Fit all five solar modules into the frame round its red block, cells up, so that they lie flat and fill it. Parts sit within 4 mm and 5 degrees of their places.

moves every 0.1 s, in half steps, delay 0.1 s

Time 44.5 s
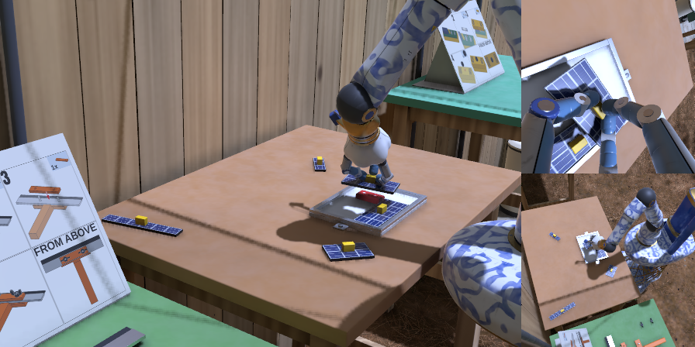C521 R563628596530575559595470490010t500480646i501500643m485509646e592517544

R542514534501522499500i500500501m511486492
R526514522501512499500
R512516511500506500500
R503518503
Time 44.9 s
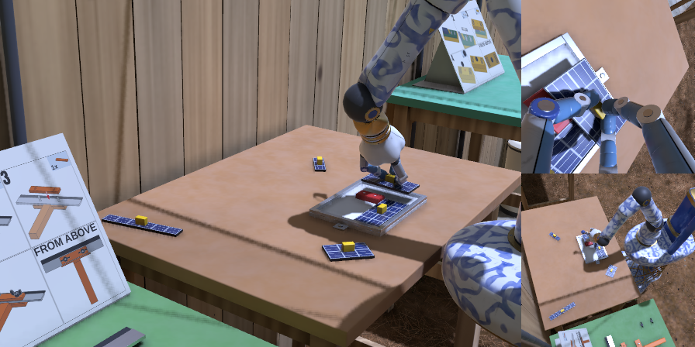C521 R572632603539575554592470476010t500480646i500500643m485509646e590519549

R500512500
hold
hold
hold
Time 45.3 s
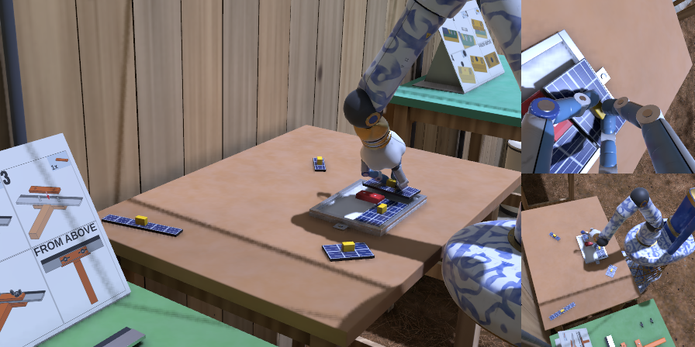C521 R572634603538575554592470476009t500480646i500500643m485509646e590520549

R499500499501498499500
R499502499501496496500i501500501
R497506500500496494500
R497510500
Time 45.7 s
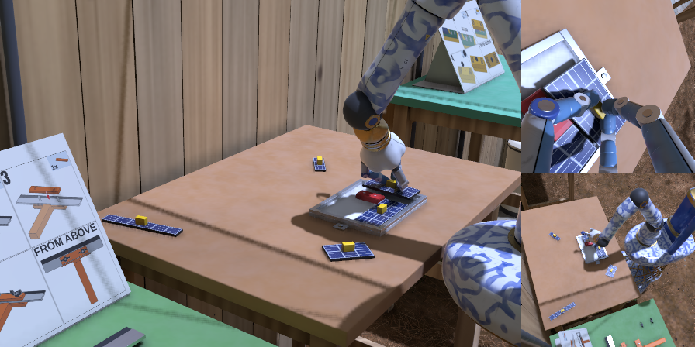C521 R571635603539573555592467478010t500480646i501500643m485509646e588520550

R500510500
R500508500
R500508500
R500508500
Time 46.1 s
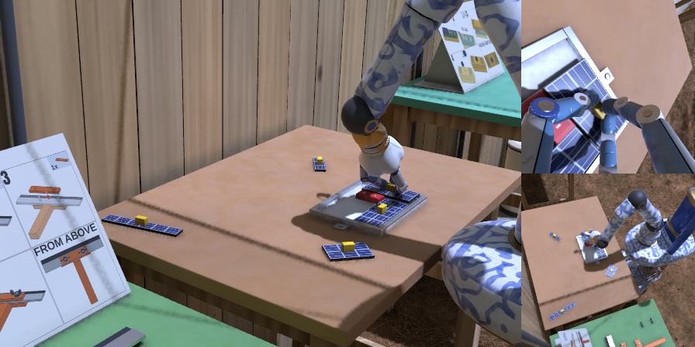C521 R571637603539573556592467478010t500480646i501500643m485509646e587522551

R501508499
R503506497
R503502497
hold
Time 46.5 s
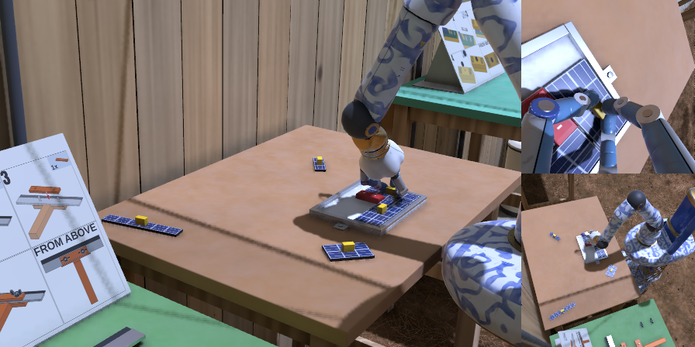C521 R571638602539573556592467478011t500479646i501500644m485509646e586522551

hold
Rt500507497i502501501m508492495
Rt500502499i501500500m502497498
Rt500499500m499500500
Rt500499500i501501500m499500500
Rt500499500i502501500m499501500
Rt500498500i503502500m498501500
Rt500494500i507504501m495502500
Rt500491500i516509502m493504500
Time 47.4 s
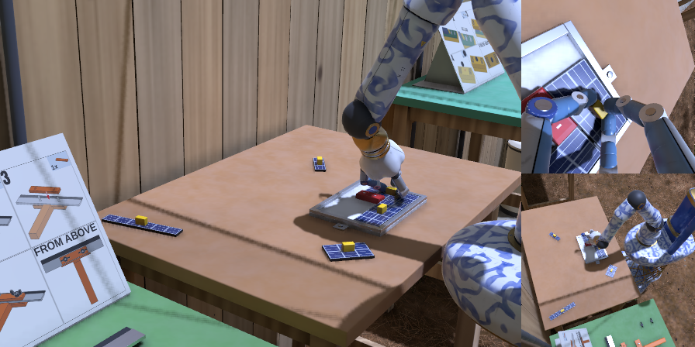C521 R571638602539573556592467478018t500475647i505502643m482511647e586522551

Rt500494500i518510503m495503500
Ri514508502m497502500
R500498500t500497500i508505501
R500488500t500497501
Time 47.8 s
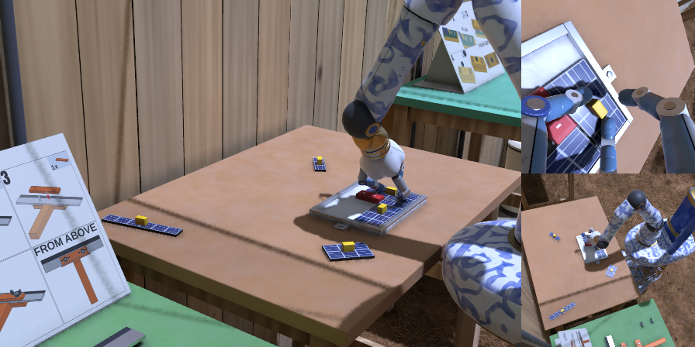C521 R572638602539573556592467478039t500469646i522512646m477514647e586522551

R501476499
R497468492t500502500
R491464480500498500500t500502500i502502501m498501500
R483464454497488500500t500502500
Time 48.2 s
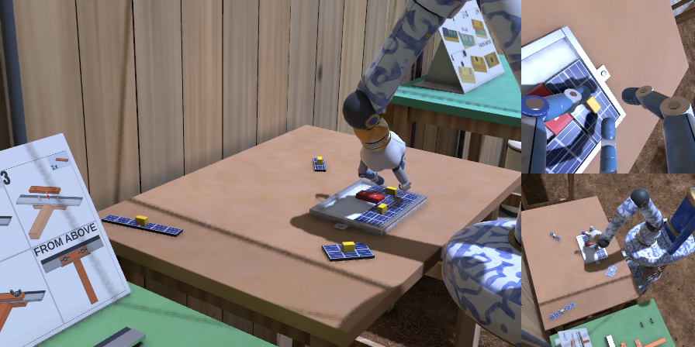C521 R570630599538574556593468480041t500470647i524514647m476514647e590518547

R474466429494476503500
R466472408492468503500
R460482397490464502500i501500500
R457490394490464502500
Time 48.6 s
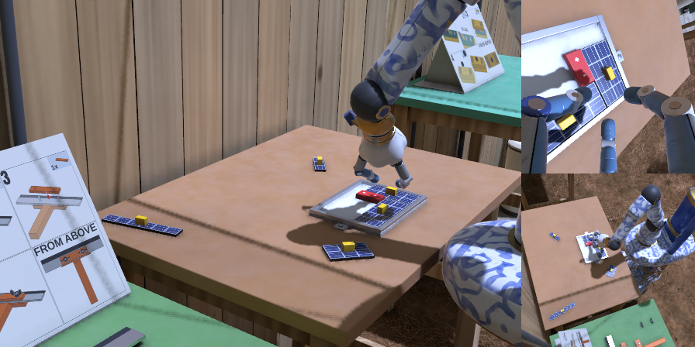C521 R562625578521577559595469506042t500471647i525515647m475515647e597512536

R457494394490462502500
R457500391490462502500
R457506391489462500500
R453510392489462500500
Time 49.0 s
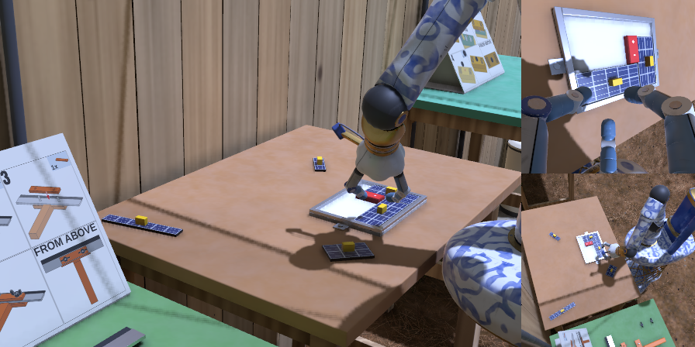C521 R552625553503582558589471535042t500471647i525515647m475515647e600510528

R453516398489464500500
R458522411490468499500
R464526430491472497500
R473528458493480499500
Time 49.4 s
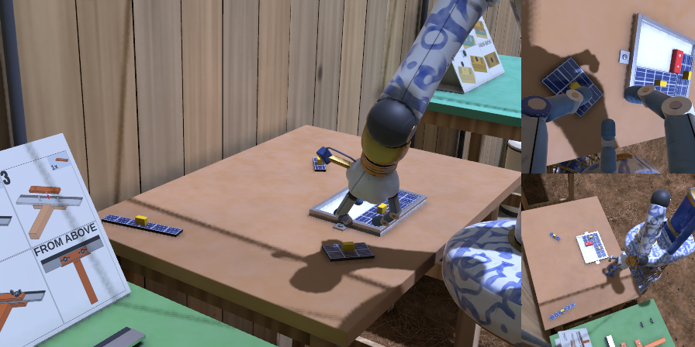C521 R543630535492585552578473556042t500471647i525514647m475515647e594512526

R485524483494488500500
R494514497
R500504500499498501500
R500500500
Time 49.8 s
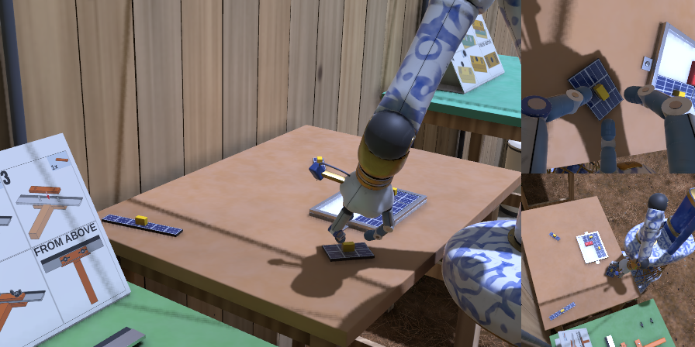C521 R541633534490586551576474560042t500471647i525515647m475515647e591513526

hold
R499500501
R496510510
R495520520500502500500
R495526520
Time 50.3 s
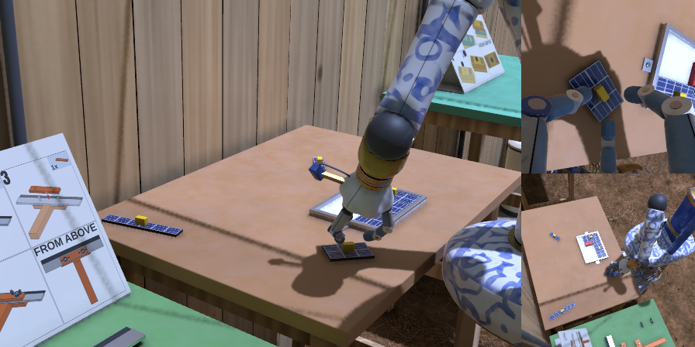C521 R541635537490586551576474559042t500471647i525515647m475515647e589515527

R495526517t500503500i497498500m502498500
R499520513500500500500t500505500i495497500m504497500
R499510507t500505500i495497500
R500504503t500505500i495497500m505498500
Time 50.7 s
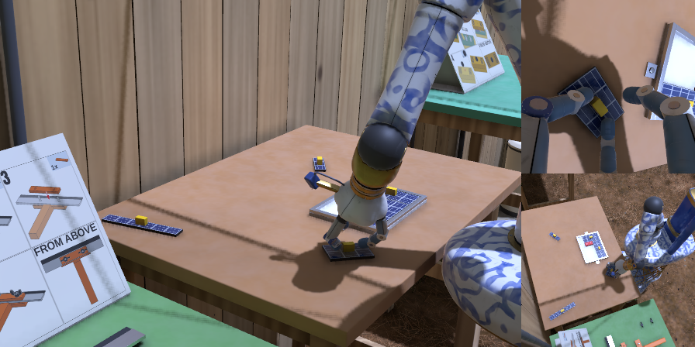C521 R540640539490586551577474559036t500474647i522513647m477513647e585517529

Rt500505500i495497500m505498500
R500502500t500505500i495497500m505498500
Rt500505500i495497500m504497500
Rt500501500i495497500m500499500
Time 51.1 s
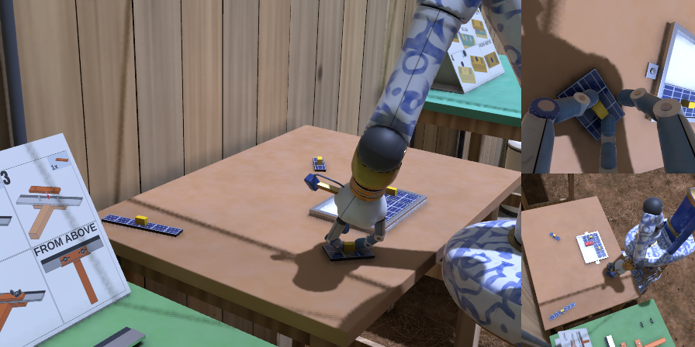C521 R540640539490586551577474559023t500480647i516509647m483511647e584517529

Ri495497500
R500502500i494497499
Ri494497499
Ri495497500
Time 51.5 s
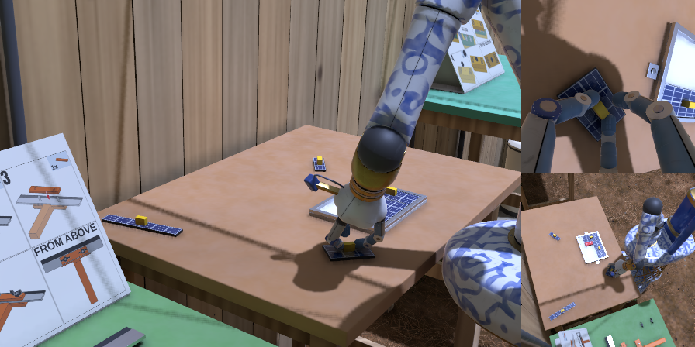C521 R540640539490586551577474559020t500480647i510506647m482511647e584517529

Ri496497500
Ri496497500
Rt500504499i497498498m505497498
Rt500508496i493496494m510494495
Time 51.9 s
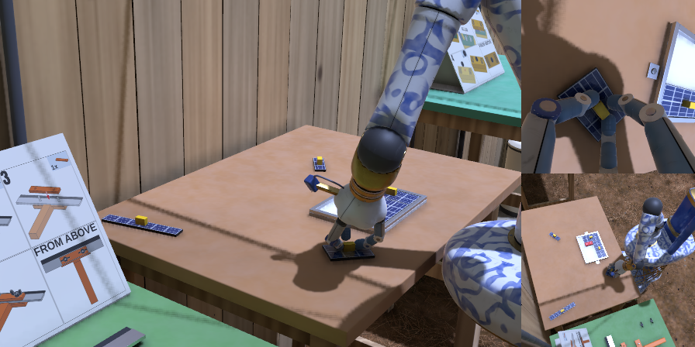C521 R540640539490586551577474559016t500480647i506503647m482511647e584517529

Rt500512494i489494491m514491492
Rt500511495
Rt500509496i494497496m510491494
Rt500507497i496498498m508492496
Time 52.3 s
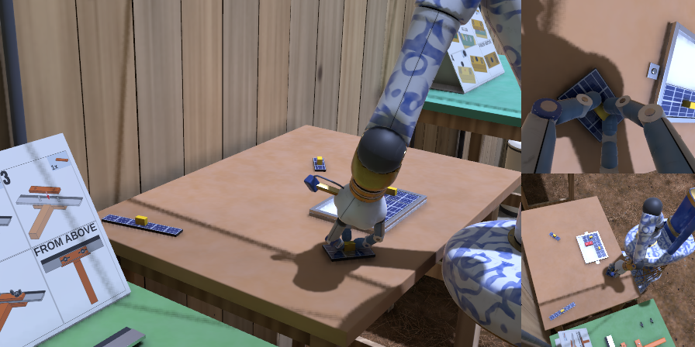C521 R540640539490586551577474559011t500482646i503501644m484511646e584517529

hold
hold
hold
R501492501
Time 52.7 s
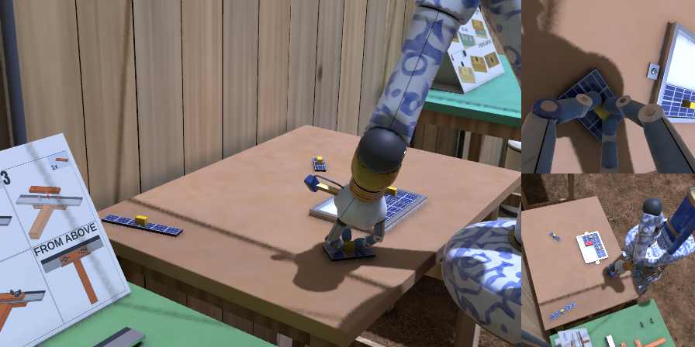C521 R540640539490586551577474559011t500482646i503502644m484511646e584517529

R501486501
R500478500
R500472500
R500472500m508491496
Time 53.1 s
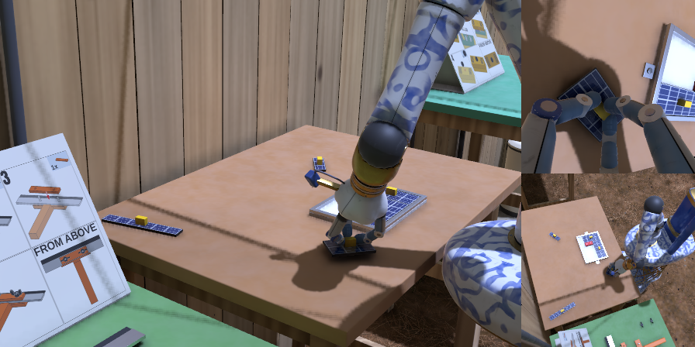C521 R540636539490586550577474559011t500482646i503502644m484511646e588515528

R500476500
R500486500
hold
hold
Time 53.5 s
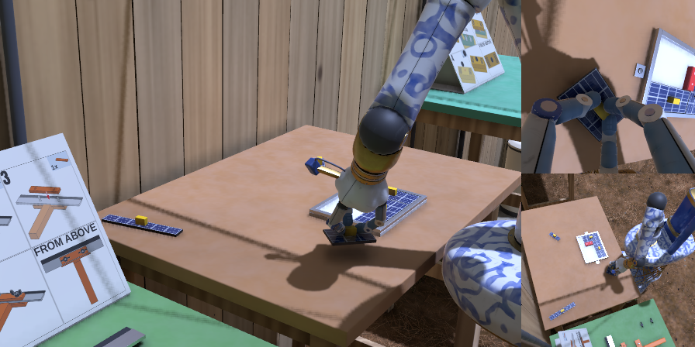C521 R540633539490586551577474559011t500482646i503502644m484511647e591513528

R503492517500494500500i496499498m508490495
R508486535499486499500
R513480559499476499500
R515478577499466499500
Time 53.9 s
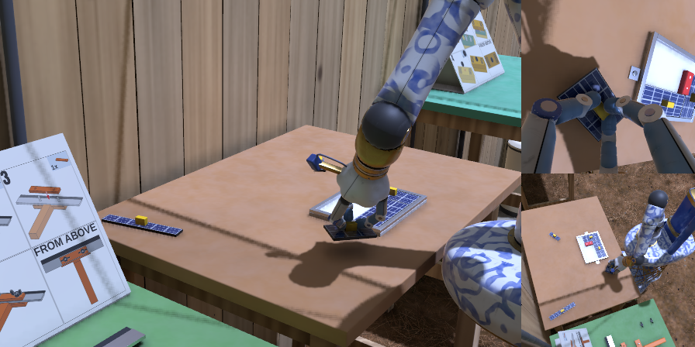C521 R541630547485586549570474567011t500482646i503502644m483510647e598511529

R518482591499460499500t500508497i496498498m510490494
R521488600499456499500t500509496i494497497m512489493
R522498603500454500500t500511496i493496496m513488492
R520504601500456500500t500511495
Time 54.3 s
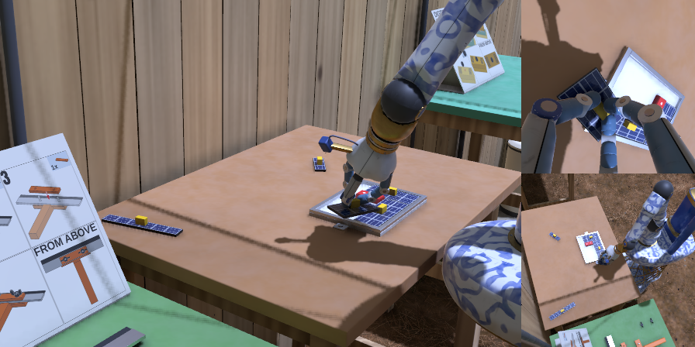C521 R544628566473587542547474584011t500482646i502501644m484510646e610507530

R518510589500462500500i494497496
R515512575501468501500
R513514551500478500500
R509514531500486500500
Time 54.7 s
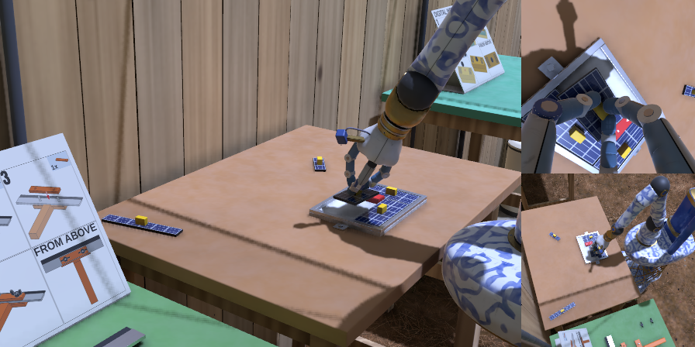C521 R548630584463587533523474594010t500482646i502501644m484510646e611509539

R503516517t500508497i499499499m508490495
R500516506501498501500
R497510500
hold
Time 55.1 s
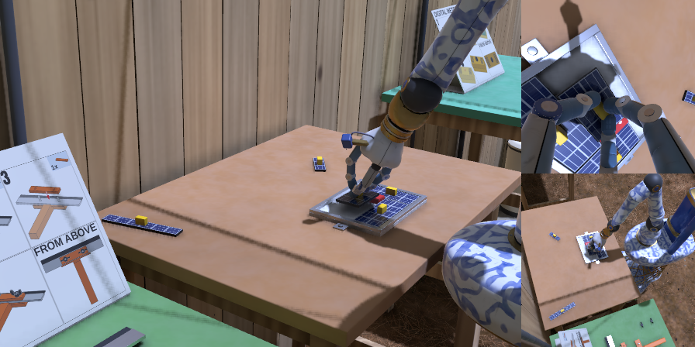C521 R549634587461587531518474595011t500481647i503501644m484510646e612511547

R499500499
hold
hold
R503502500499496501500
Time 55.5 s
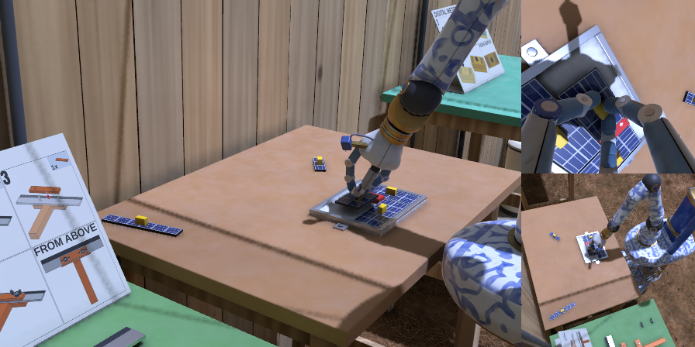C521 R549634587460587531518474595011t500481647i503501644m484510646e612511547

R503504500499492504500
R501506501
R500510500
R499510499
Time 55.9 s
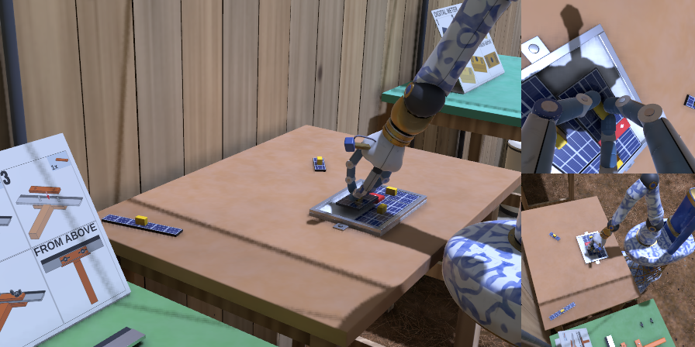C521 R549636587458586529516475596011t500481647i503501644m484510646e615512552

R500510500
R500508500t500509496i499500500
R500506500
R503506500
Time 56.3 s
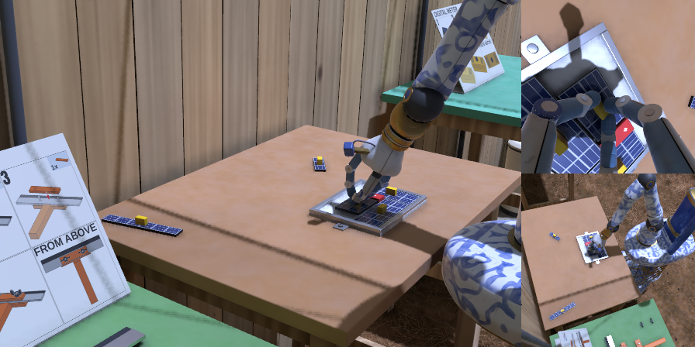C521 R549638587458586529516475596012t500482647i503502645m484510646e615514555

R506506500
R506502500
Rt500510495i497498498m510489493
Ri496497497m511488493
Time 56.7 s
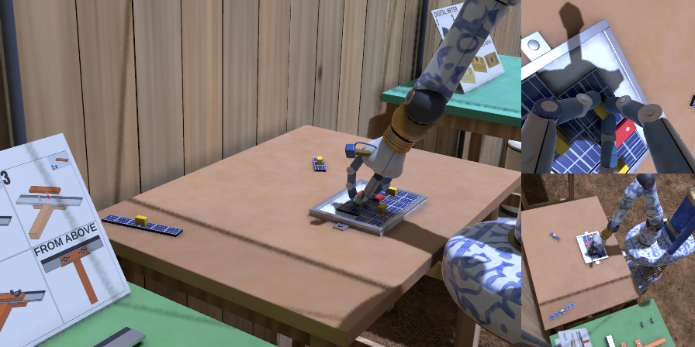C521 R549638587458586529516475596011t500482646i503501644m484510646e615514556

Rt500512494i494497496m512488492
Rt500507497i498499499m508492496
Rt500503499i499500500m503497499
Rt500499500i501500500m499500500
Rt500499500i501501500m499500500
Rt500498500i502501500m498501500
Rt500498500i503502500m498501500
Rt500495500i507504501m495503500
Rt500490500i515509502m492504500
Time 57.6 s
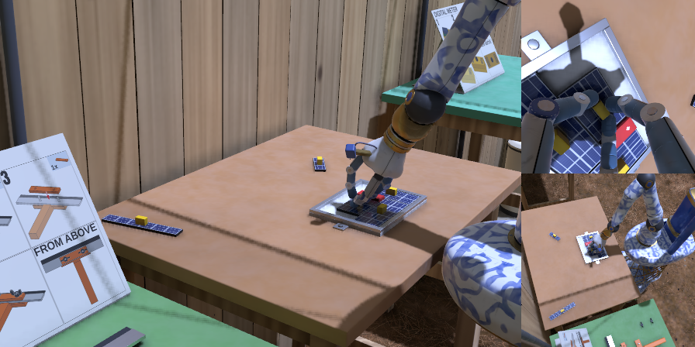C521 R550638587458586529516475596021t500477646i508504645m480513647e615514556

Rt500489500i516510502m495502500
Rt500490500m498500500
R500500500t500492500
Rt500497501i503502500
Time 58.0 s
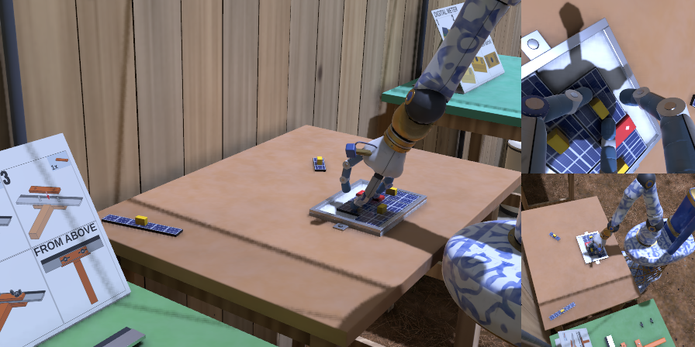C521 R550638587458586529516475596040t500469645i522513647m476514647e616514556

Rt500500501i498499499m503498499
Rt500505500i492495497m508495497
Rt500509498i487493495m513493495
Rt500510497i489493495m512493495
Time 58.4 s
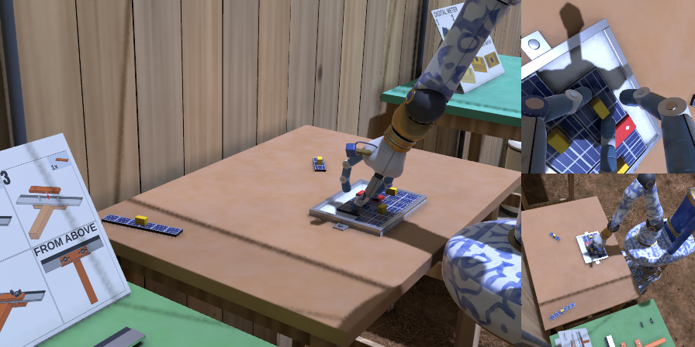C521 R550638587458586529516475596027t500474645i516509644m483510644e616514556

R500498500t500499501i508504502m493504502
R500486500t500496502m489506504
R497474500t500496503m487506504
R489468498t500499501m495502502
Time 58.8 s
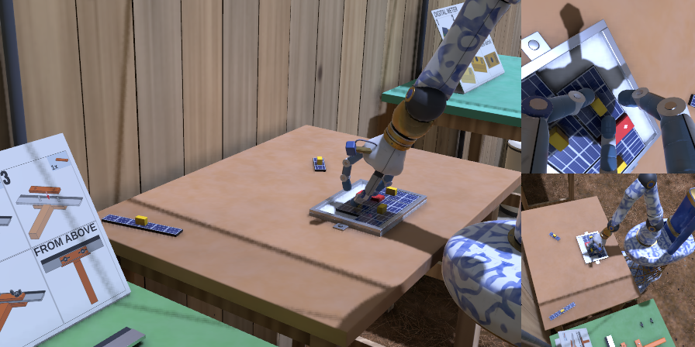C521 R549635587458586529516475596037t500473646i522512646m477514646e616512552

R477468492t500502500i499500501m502498500
R449468485502498504500i499500500m503498499
R420470477504494507500t500506498i494497498m507496497
R400478469504492507500t500501500i499500500m501500500
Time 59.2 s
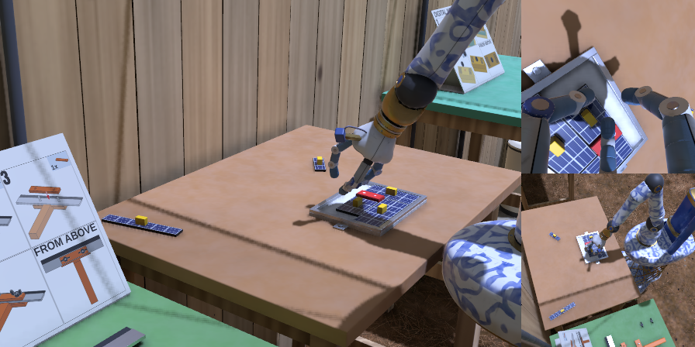C521 R538629584455584530514474596033t500475646i521512646m479512646e610510543

R389482467506492508500t500503499i496497499m505498499
R383488464506492508500t500500501i501500501m499501501
R383492464506492508500t500502500i498499500m502499500
R383496464506492508500t500506498i493496497m506496497
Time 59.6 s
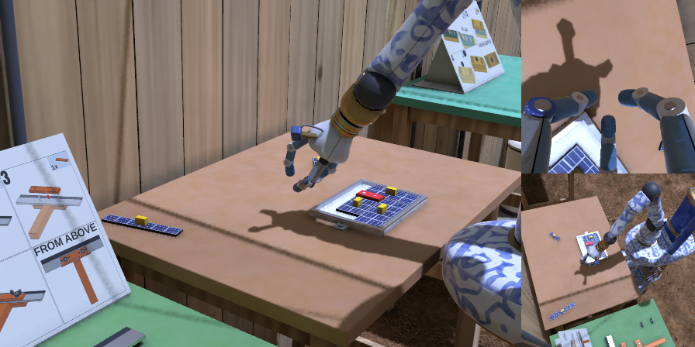C521 R513626576449581530510471595029t500477646i519511646m481512646e596514541

R383498467506492508500t500501500i499499500m501499500
R382500465505492510500t500498501i502501501m498501501
R382502465506492511500
R382506468506490511500
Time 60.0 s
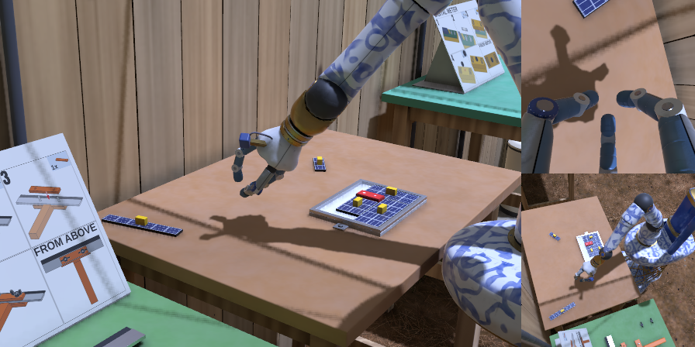C521 R484627567442576530506467594028t500478646i519511646m481511646e581522541

R380508470505490510500
R380510470505492510500
R385514474505492513500
R396516479503492511500
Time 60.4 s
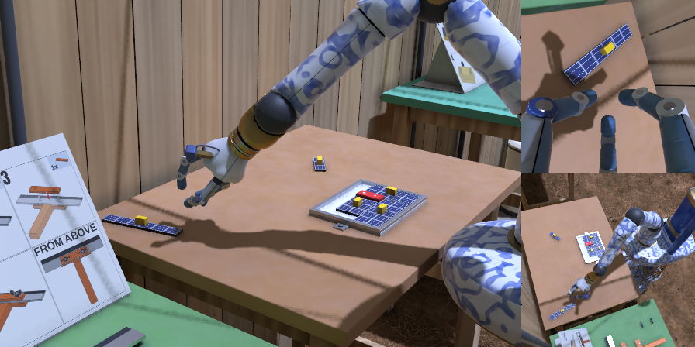C521 R458631561435571528503465594029t500477647i519511646m480511646e566535541

R413518487503494508500
R442516495503496508500
R465512502
R483504503500498503500
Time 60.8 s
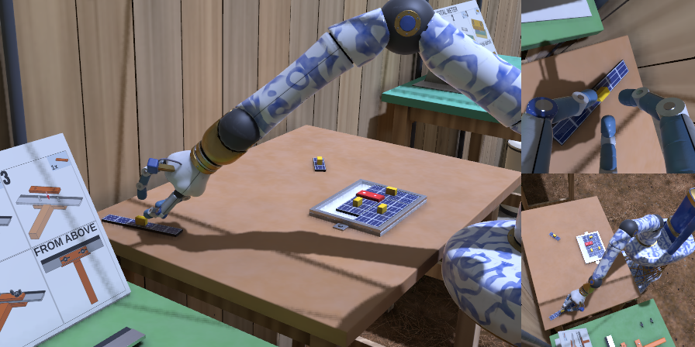C521 R448634559432568528502463593029t500477647i519511646m480511646e558545541

hold
hold
hold
R495510509
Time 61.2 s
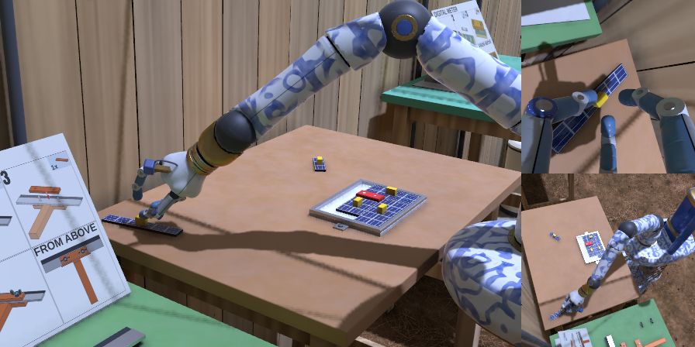C521 R447634560432568528501463593029t500477647i519511646m480511646e558546541

R489518514
R483522515501502501500
R483520512t500503500i498499500m502499500
R486514506t500505500i496498500m503498500
